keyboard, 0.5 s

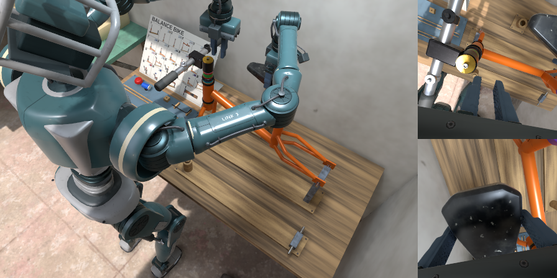R 230 721 769, 0 100 0, -59 0 -80, 96. L 32 613 764, -1 100 0, 89 0 -46, 20. Base. Camera 1106, 0 82 57, 100 0 0

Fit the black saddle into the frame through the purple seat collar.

R> a17 r93 s71 x10
